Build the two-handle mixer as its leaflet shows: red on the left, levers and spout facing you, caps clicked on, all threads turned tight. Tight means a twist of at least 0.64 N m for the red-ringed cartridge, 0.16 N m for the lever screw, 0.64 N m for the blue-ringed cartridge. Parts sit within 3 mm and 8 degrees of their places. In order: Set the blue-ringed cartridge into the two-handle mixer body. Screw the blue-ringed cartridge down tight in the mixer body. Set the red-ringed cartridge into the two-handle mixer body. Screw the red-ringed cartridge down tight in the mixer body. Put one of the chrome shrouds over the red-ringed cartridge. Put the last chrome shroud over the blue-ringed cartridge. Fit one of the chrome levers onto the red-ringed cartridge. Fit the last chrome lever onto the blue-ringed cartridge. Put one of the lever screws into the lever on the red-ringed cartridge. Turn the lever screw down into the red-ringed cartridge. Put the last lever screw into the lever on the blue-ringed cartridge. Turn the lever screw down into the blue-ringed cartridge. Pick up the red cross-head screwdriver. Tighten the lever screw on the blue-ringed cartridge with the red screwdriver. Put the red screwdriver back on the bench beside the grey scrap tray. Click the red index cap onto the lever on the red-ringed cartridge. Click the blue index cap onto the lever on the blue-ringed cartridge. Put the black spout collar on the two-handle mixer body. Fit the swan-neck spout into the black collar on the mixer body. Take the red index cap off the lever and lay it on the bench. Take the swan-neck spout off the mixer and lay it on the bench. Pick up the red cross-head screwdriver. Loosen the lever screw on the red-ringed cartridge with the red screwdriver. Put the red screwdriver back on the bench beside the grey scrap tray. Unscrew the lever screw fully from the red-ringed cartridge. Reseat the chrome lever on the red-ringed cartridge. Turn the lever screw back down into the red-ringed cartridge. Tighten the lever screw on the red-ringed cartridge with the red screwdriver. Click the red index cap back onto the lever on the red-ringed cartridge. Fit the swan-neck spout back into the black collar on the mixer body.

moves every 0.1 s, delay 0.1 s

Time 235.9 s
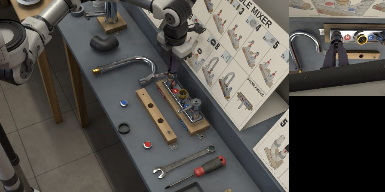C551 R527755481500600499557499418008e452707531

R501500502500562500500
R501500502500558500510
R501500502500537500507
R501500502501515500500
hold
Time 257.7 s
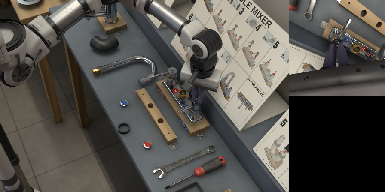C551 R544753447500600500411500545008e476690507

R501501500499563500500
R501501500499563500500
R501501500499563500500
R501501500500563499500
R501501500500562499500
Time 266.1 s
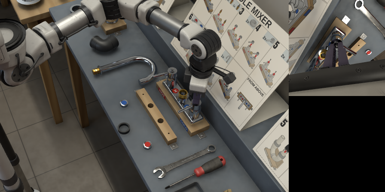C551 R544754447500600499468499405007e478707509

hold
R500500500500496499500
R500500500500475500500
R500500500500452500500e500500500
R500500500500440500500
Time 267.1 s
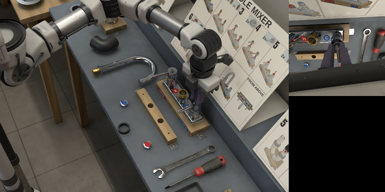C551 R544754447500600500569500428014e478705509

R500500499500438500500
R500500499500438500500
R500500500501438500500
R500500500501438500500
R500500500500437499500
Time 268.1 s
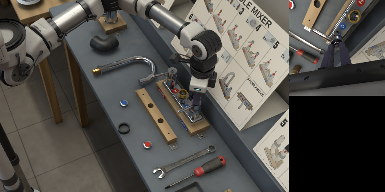C551 R544754447500600500514500599014e477697509

R500500500500437500500
R500500500501437500500
R500500500501438500500
R500500500500442499485e498492499
R500500500500462499500
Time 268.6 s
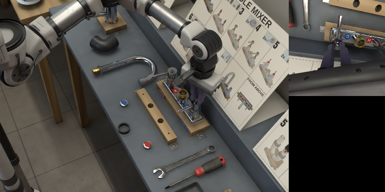C551 R544754447500600500411500546014e476692507

R500500500500485500500
hold
hold
hold
R501500500
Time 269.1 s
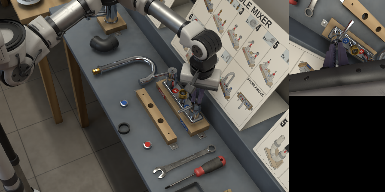C551 R544754447500600500403500525007e476691507

hold
hold
R501500500500525500500
R501500500500550500500
R501500500500562500500
R501500500499563500500
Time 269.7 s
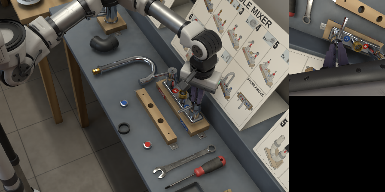C551 R544754447500600500417500555007e476693508

R501500500499563500500
R501500500499562500500
R500500500500562499500
R500500500500563499500
R500500500500563500500
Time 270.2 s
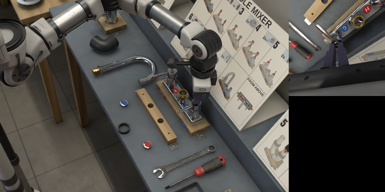C551 R544754447500600500513500599007e477698509

R500500500500562501500
R500500500500562501500
R500500501500563500500
R500500501499563500500
R500500501500562500500
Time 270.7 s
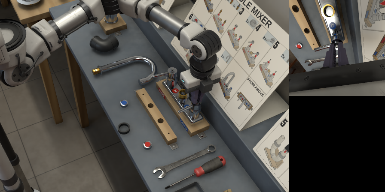C551 R544754447501600500598499520007e478703509

R500500501500562500500
R500500501500562500500
R501500501500562501500
R501500501501562500500
R501500501501563500500
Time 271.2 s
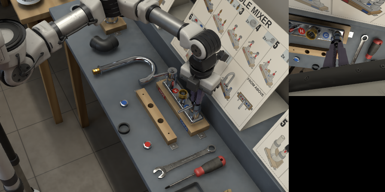C551 R544754447500600499561500421007e478705509

R501500501500563500500
R501500501500562500500
R501500501500558499510
R501500501500537499508
R501500501500515500500
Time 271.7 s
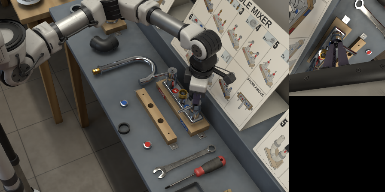C551 R544754447500600500467500405007e478707509

hold
R501500500501496500500
R500500499501475499500
R500500500500452499500e500499500
R499500500500440500500
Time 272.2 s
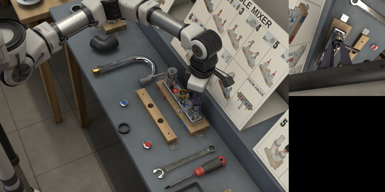C551 R544754447500600500468500405015e479707509

R499500500500438500500
R500500499500438500500
R500500500500437500500
R500500500500437500500e500498500
R500500500500438500500
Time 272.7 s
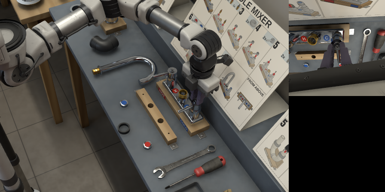C551 R544754447500600500570500428015e478705509

R500500500500438500500
R500500500500438499500
R500500499500437499500
R500500500500437500500
R500500500500438500500
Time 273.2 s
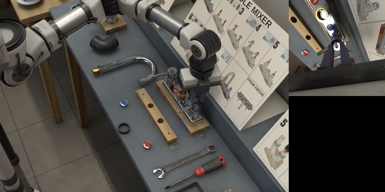C551 R544754447501600500595499531015e478702509

R500500500500438500500
R500499500500438500500e500496499
R500500500500438500500
R500500499500438500500
R500500500500437500500
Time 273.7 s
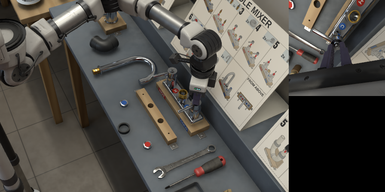C551 R544754447500600500514500599015e477699509

R501499500500437500500
R501500500501438500500
R500500500501438500500
R500500500500442500485
R500500500500462500500
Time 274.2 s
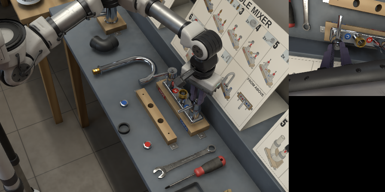C551 R544754447500600500417500556015e477693508

R500500500500485500500
hold
hold
hold
hold
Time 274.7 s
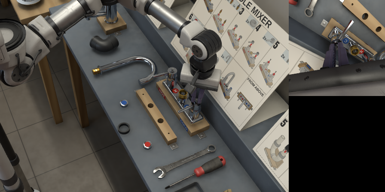C551 R544754447500600500403500525007e476691507

hold
R501500500500525499500
R501500500500550499500
R501500500500562500500
R501500500500563500500
R501500500499563500500
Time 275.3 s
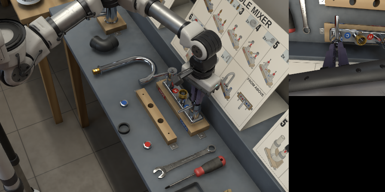C551 R544754447500600500440500580007e477694508

R500500500499562500500
R500500500500562500500
R500500500500562500500
R500500500500563500500
R500500500500563500500
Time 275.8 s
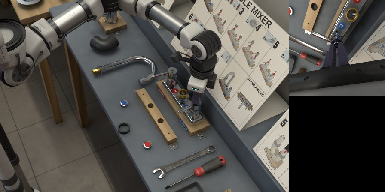C551 R544754447500600500545500589007e477699509

R500500501500562500500
R500500501500562501500
R500500501500562501500
R500500501500562500500
R500500501500562500500
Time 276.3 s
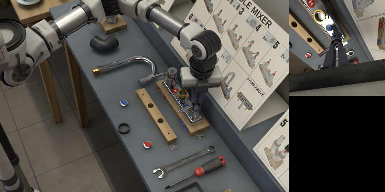C551 R544754447500600500600500498007e478702509

R500500501500563500500
R501500501500563500500
R501500501500562500500
R501500501500562500500e502508499
R501500501501562500500
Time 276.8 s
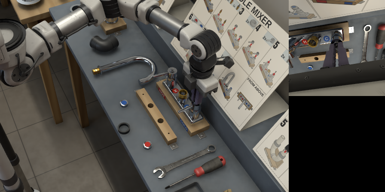C551 R544754447500600499542499409007e478705509

R501500501501562500500
R501500501500558500510
R501500501500538500507
hold
hold
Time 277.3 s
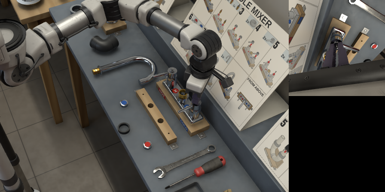C551 R544754447500600500456500410007e479708509

hold
R501500500500500500500
R500500500500496500500
R500500500500475500500
R499500500500452499500
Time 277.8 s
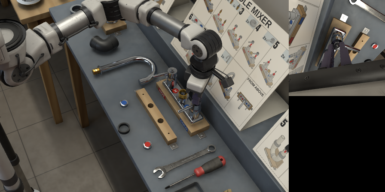C551 R544754447500600500468500405014e479707509

R500500500500440499500
R500500500500438500500
R500500500500438500500e501499499
R499500499500438500500
R499500499500438500500
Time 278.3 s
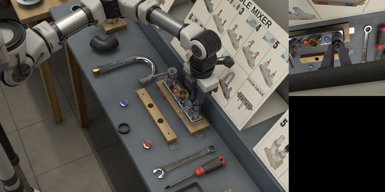C551 R544754447501600500561500421014e478706509

R500500500500438500500
R500500500500437500500
R500500500500437500500
R500500500500438500500
R500500500500438499500
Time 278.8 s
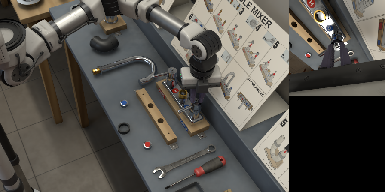C551 R544754447500600500598500520014e478703509

R500500500500438499500e499496500
R500500499500438500500
R501500500500437500500
R501499500500437500500
R500500500500438500500
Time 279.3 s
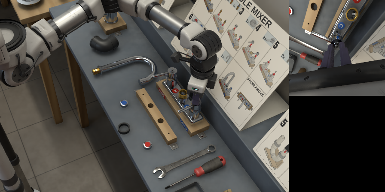C551 R544754447500600500524500597014e477700509

R500500500500438500500
R500500500500438500500e499493499
R500500500500437500500
R500500500501437500500
R500500500501442500485
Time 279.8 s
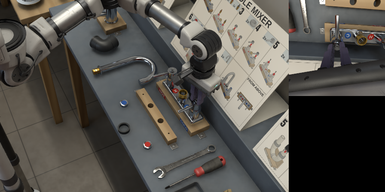C551 R544754447500600500417500555014e476694508

R500500500500463500500
R500500500500485500500
hold
hold
hold
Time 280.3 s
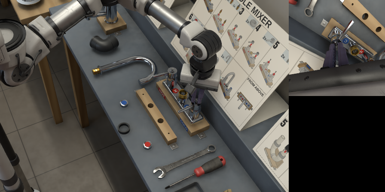C551 R544754447500600500403500524007e476692507

R501500500500526499500
R501500500499550500500
R501500500499562500500
R501500500500563500500
R501500500500563499500
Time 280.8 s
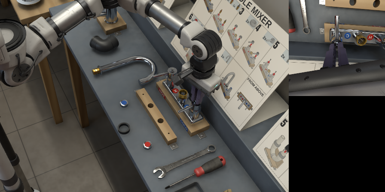C551 R544754447500600500439500579007e477695508

R501500500500563500500
R500500500499563500500
R500500500500562500500
R500500500500562500500
R500500500500562500500
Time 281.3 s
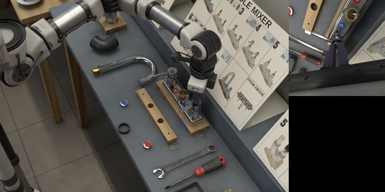C551 R544754447500600500555500583007e477700509

R500500500499562500500
R500500501500563500500
R500500501500563500500
R500500501500562500500
R500500501500562501500
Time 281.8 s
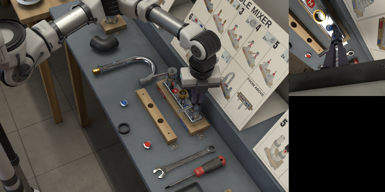C551 R544754447501600500600499498007e478703509

R500500501501562500500
R501500501500562500500
R501500501500562500500
R501500501500563500500
R501500501500563500500
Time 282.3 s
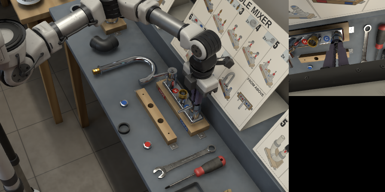C551 R544754447500600499542499409007e478706509

R501500501500562500500
R501500501500558499500
R501500501500537499500
R501500501501515500500
hold
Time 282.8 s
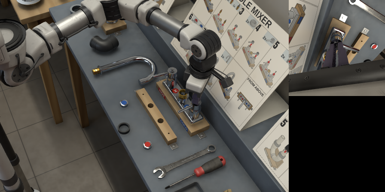C551 R544754447500600499456499410007e478708509

hold
R501500501500499499511
hold
hold
hold
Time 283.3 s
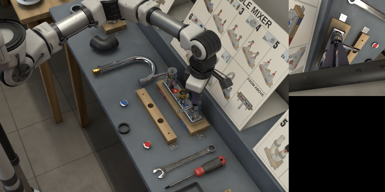C551 R544754447500600500455500411012e478707509

hold
hold
R501498499500499500500
R502487494500494499500
R504478485501488498522
R507483468502480496500e515490478
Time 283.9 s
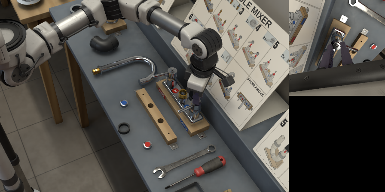C551 R545751446501600500461501408018e479706509

R511497453502474494500
R514510445501471493500
R515516445501470493500
R515521448500471492500
R515525452499472492500
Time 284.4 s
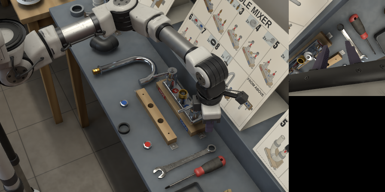C551 R551753421510599506508505400040e489703492

R513529463499475492500
R511530475499479493500
R508527488499485495500
R506520497499491497500
R503511501
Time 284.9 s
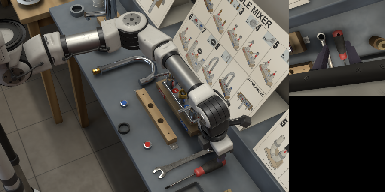C551 R556767407518598510544501410040e495708477

R501504501
hold
R500500500500500500500
R500501500
R502510499500501500500
R503520498500502500500
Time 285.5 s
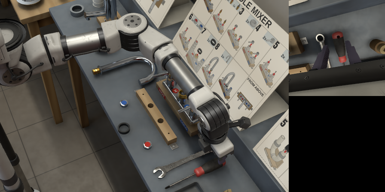C551 R557769407519598510545500411040e496710477

R504524498
R504521500
R504518502e501514500
R504517502e500512500
R502512502e500507500
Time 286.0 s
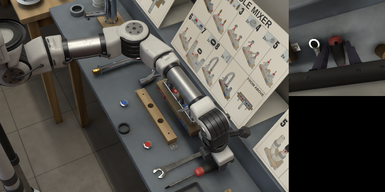C551 R559780407519598509544500410040e496715476

hold
R500500500
R500500500499500500460
hold
hold
hold
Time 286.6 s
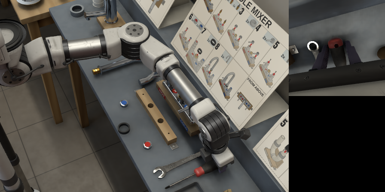C551 R559782407519598509544499410038e496717476

hold
hold
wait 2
R509473504506500488500
R517447509513500476500
R518436509515500470500
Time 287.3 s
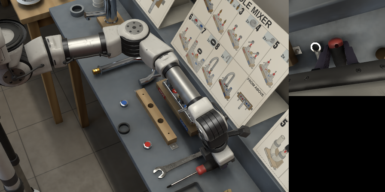C551 R562775408530594514543499410032e496715477

R513444507515500470500e496463497
R508452504515499470500e496469494
R503456501515499470500e497473489
R498461499516500470500
R494465498516500470500
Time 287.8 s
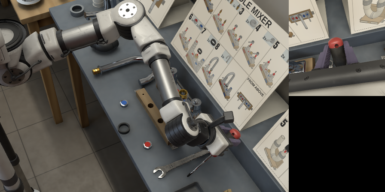C551 R566746411576554537544500410032e494693473

R491470495515500469500
R488475494515499469500
R485482493515499470500
R484488492514500472500e503497463
R489499494509500482500e502499471
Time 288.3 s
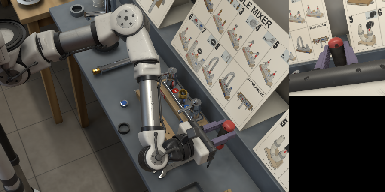C551 R561736408590502543543500410032e494688462

R496509498
R500515501
R501512501
R500506500
hold
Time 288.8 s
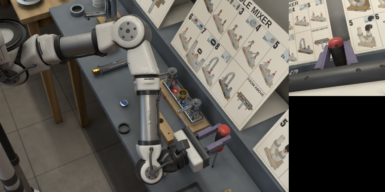C551 R559739407590489543544500410032e496690454

R500505500500500501500
hold
R501506500499500502500
R500507500496500508500
R499508499493500515500
R498509498491500519500
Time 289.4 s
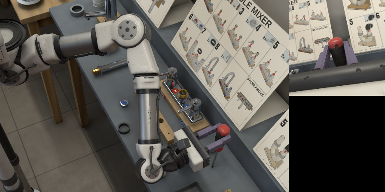C551 R559739407590498544544500410033e495689456

R498509498490501520500
R497509498490501520500
R497509498490501520500
R497509498490501519500
R498509498490501519500
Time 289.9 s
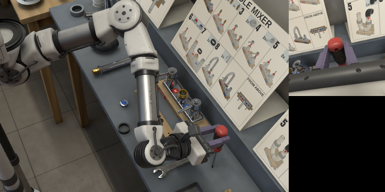C551 R557740406586530542544500410032e494686463

R497509498490500519500
R497509497490500520500
R496509497490501520500
R496509498490501520500
R496509498490501520500
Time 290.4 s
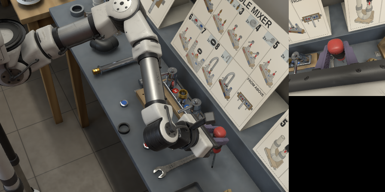C551 R556741405572559535544499410032e492686470

R496509498490501521500
R496508498490501521500e502513510
R496508498490501520500e503515508
R496508498491501520500
R495508498491500520500
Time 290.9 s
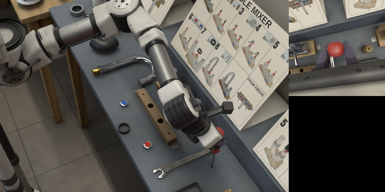C551 R555742405550584523544499410032e492690475

R495507498490500520500
R496507498490500520500
R496507498490501520500
R495506497491501520500
R495506497491501519500
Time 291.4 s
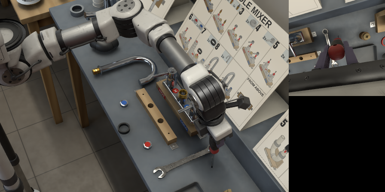C551 R552743404520597509544500410032e494695476

R496504498491500518500
R497498498493500513500
R498491499
R499481499
R500476500
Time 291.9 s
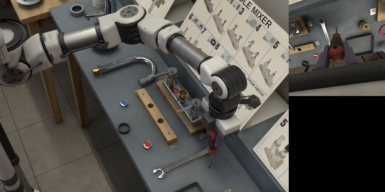C551 R551741403500600500544500410031e495699473

R500483499
hold
hold
hold
R500492501
R499481503500498500500
